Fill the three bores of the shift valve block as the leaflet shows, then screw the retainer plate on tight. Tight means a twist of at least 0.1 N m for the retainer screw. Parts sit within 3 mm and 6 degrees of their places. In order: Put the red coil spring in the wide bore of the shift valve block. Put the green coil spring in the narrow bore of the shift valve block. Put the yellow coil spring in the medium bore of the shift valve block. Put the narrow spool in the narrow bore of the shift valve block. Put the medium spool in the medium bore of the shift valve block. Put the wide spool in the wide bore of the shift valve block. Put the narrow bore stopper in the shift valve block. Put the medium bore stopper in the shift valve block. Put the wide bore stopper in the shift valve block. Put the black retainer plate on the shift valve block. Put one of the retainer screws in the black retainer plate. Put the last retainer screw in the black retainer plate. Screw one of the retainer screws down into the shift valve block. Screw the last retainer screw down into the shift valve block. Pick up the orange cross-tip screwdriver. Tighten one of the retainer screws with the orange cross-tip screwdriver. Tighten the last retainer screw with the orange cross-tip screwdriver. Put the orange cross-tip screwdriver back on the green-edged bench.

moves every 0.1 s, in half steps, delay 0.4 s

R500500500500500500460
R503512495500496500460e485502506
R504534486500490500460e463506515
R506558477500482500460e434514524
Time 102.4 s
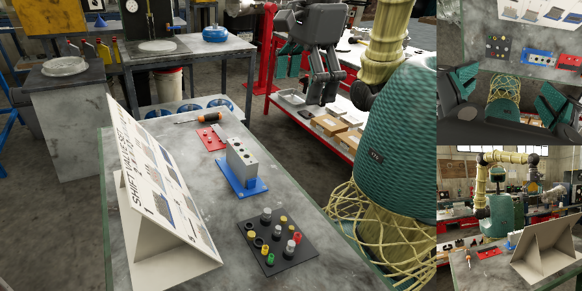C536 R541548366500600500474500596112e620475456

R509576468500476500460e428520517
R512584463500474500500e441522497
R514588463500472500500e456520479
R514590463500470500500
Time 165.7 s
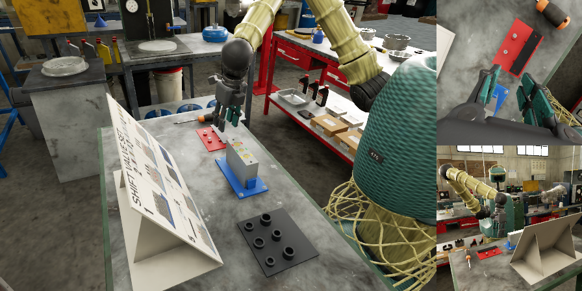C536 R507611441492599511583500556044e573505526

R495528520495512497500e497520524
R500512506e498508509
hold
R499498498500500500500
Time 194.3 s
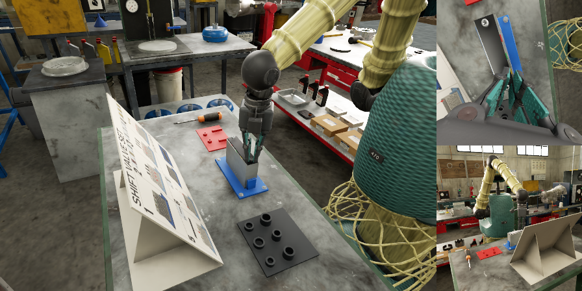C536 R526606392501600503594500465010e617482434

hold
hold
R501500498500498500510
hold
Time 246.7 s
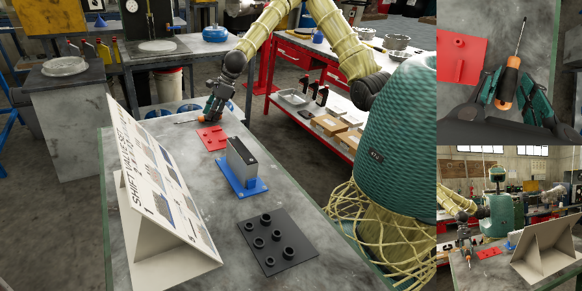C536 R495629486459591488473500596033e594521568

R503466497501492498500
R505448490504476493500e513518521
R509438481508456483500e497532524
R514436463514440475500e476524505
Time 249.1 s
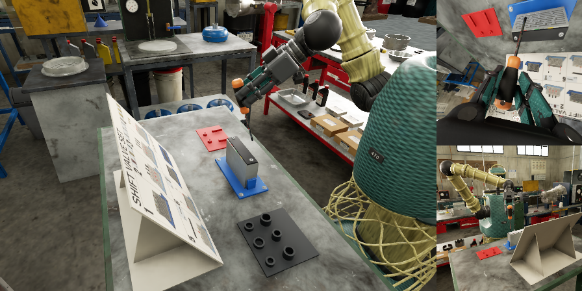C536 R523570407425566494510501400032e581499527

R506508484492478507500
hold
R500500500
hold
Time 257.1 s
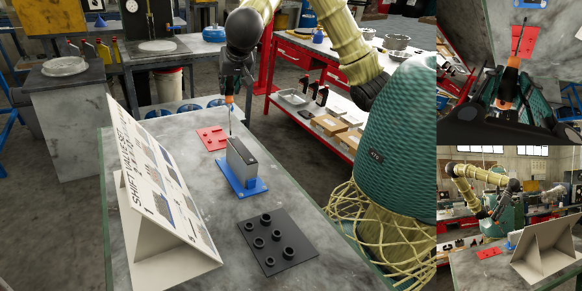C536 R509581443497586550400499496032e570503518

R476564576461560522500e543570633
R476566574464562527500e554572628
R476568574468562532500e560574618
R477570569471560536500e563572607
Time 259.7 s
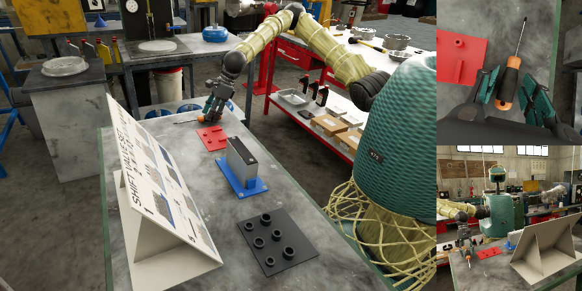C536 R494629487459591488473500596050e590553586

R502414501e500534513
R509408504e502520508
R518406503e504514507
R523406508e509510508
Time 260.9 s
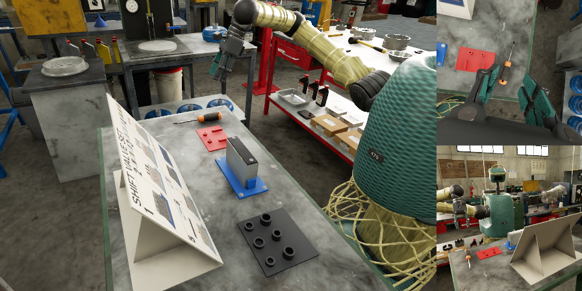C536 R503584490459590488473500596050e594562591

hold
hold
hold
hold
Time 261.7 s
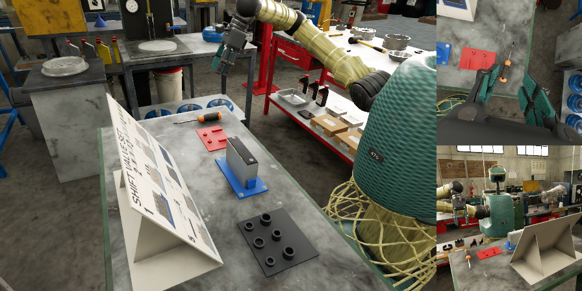C536 R504582490459591489473500596050e594561591

hold
hold
hold
hold
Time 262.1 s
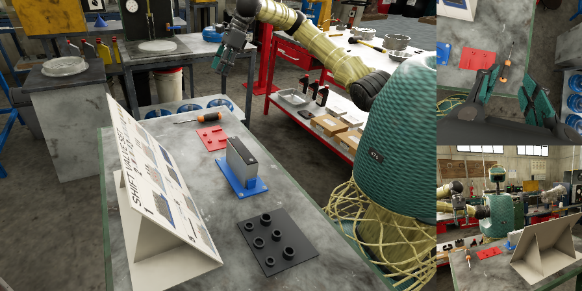C536 R504582490459591489473500596050e594561591

done
